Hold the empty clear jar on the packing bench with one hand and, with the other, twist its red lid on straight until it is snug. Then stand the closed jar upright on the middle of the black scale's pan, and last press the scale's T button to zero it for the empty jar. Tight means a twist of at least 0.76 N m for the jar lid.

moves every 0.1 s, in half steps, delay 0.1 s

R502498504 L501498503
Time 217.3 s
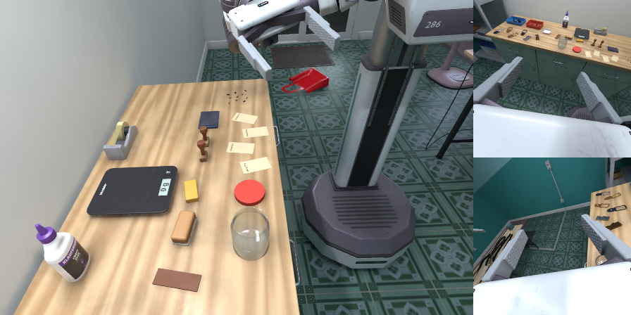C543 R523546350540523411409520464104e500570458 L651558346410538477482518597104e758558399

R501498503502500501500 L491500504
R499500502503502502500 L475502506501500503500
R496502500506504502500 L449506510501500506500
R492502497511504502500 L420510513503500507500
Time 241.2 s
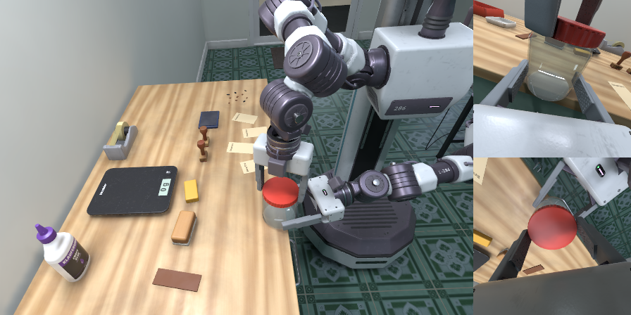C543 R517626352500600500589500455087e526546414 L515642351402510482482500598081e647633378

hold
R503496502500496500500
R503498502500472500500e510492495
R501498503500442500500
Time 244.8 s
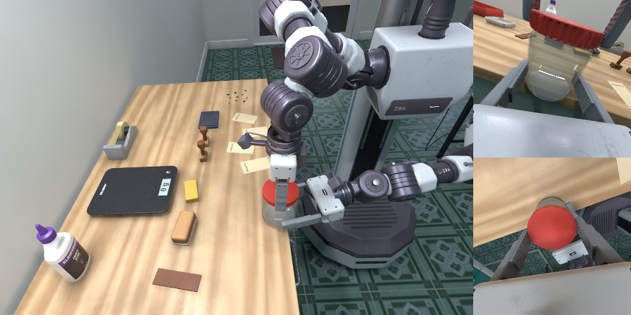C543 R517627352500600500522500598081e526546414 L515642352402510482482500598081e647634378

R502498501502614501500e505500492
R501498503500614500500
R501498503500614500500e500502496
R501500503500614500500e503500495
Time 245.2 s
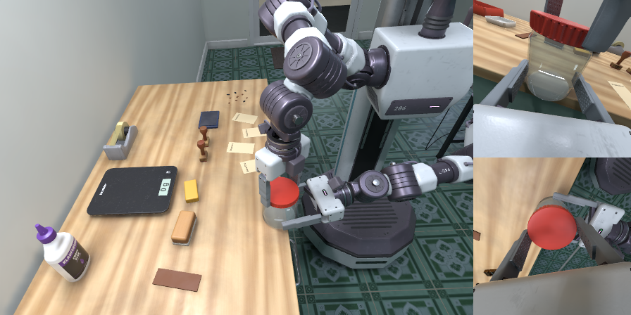C543 R517627352501600500585499552081e525546413 L515642352402511482482500598081e647633378

R502498501502600501500
R503498502502584501500
R502498501499564502500e499506494
R501498503499548502500
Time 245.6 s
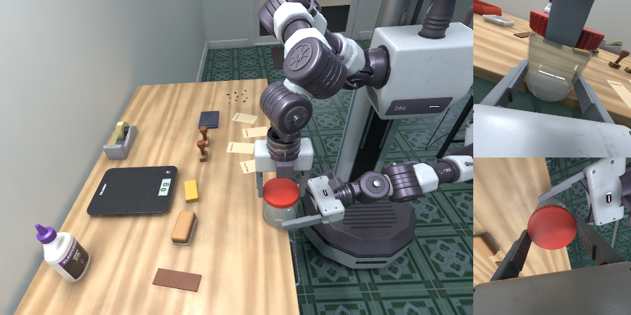C543 R518627352501600501600499492081e525546413 L515642352402511485484499599081e647633378

R501496503499530502500
hold
hold
hold
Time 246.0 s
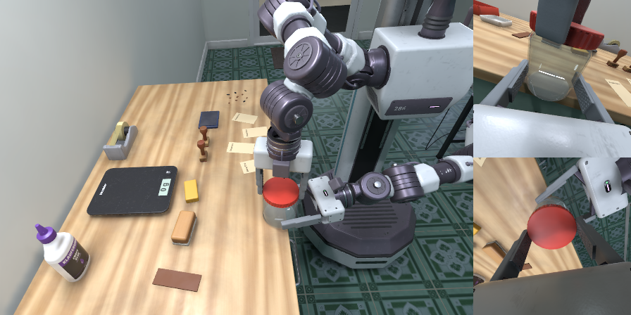C543 R517627352500600500598500479081e525546414 L515642352402511486486500599081e647633378

hold
R501498503500510500523
hold
hold
hold
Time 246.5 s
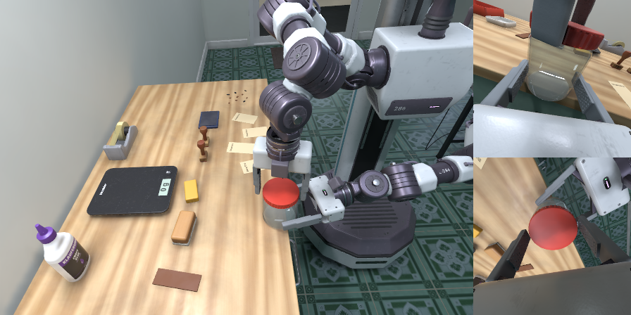C543 R517627352501600500597499476095e525547414 L515642351402511482482500598081e647634378

hold
hold
R502498501500498500500
R502498501500488500500
R503498502499476502500
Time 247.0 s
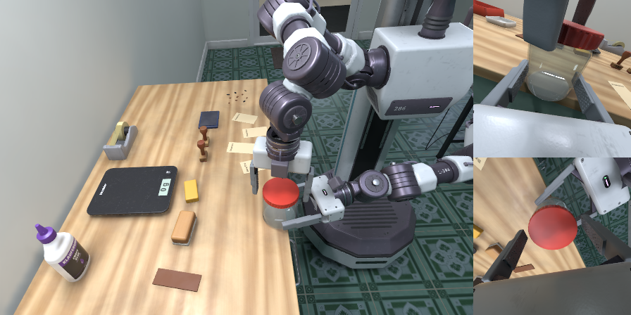C543 R517627352501600500597499476104e525547413 L515642352402511482482500598081e647634378

R503498502497456501500
R502498501497438501500
R502498501496418502500
R503498499495404504500
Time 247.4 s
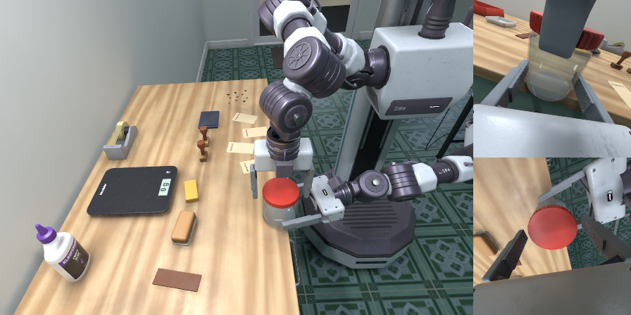C543 R517627352500600499600500504104e526546414 L515642352402511482482500598081e647634378

R502498501495396504500
R502498501494392506500e496498507
R502498501496390507500e488506507
R500500500495390508500
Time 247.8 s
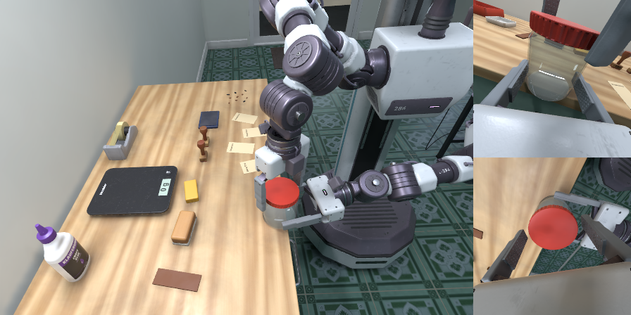C543 R517627352499600496573503568104e526543417 L515642352402511482482500598081e647634378

R500502500496390510500e490506508
R503500499495390511500
R503498499495396511500
R502498501494402513500
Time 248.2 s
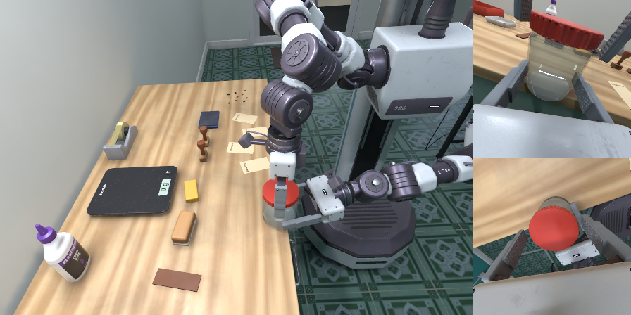C543 R517628351498600491505509599104e524544419 L515642352402511482482500598081e647633378

R502498501495414511500e491504511
R502500501495426511500
R500502500495432511500e488510507
R502500501495434511500
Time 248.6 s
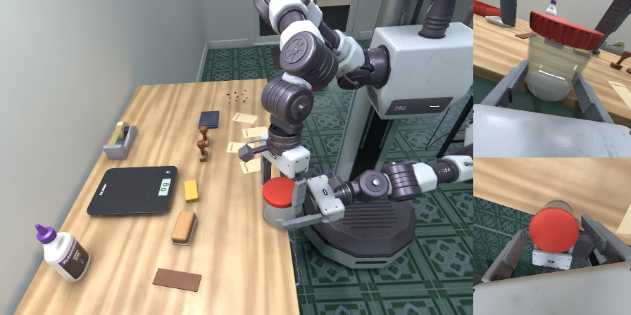C543 R517628351497599486445510583104e523543423 L515642352402511482482500598081e647633378

R503500499494434513500
R502504501490436515500
R499512497475446520500
R499522497460458522500
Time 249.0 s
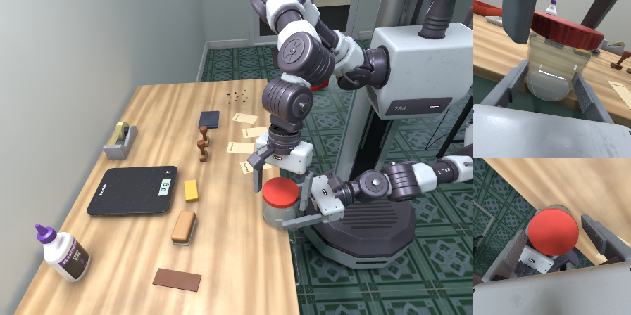C543 R517629350496598480413506549104e522543427 L515642352402511482482500598081e647634378

R499526497453468522500
R502524497453476522500
R503518495460482517500
R504510498471488512474
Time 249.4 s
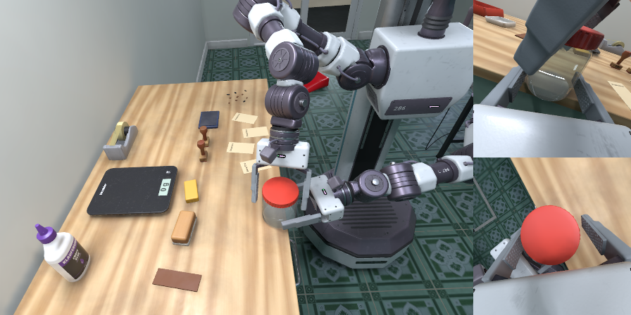C543 R516634350490587451403503525104e510553442 L514642352402511482482500598081e647634378

R503504499486494508500
R502500501495498504500
hold
hold
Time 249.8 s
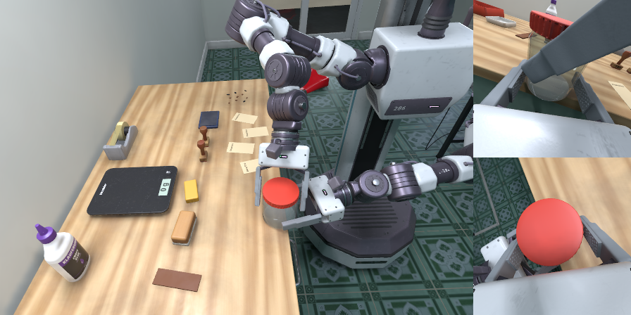C543 R517636349488578439402500518089e505560447 L515642351402511482482500598081e647634378

hold
L502498501500500500523
hold
hold
